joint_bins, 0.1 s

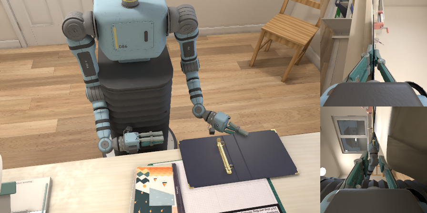R joints 10 -7 55 84 -87 -24, 323 72 5, -2 100 0, 0 0 -100, 28. L joints -17 13 83 81 49 33, 350 455 5, 69 72 0, 0 0 100, 2. Torso joints 289. Camera 948 -37 928, -66 12 -75, 15 99 2

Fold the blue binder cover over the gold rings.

128 128 128 128 128 128 59 128 128 128 127 129 127 0 128
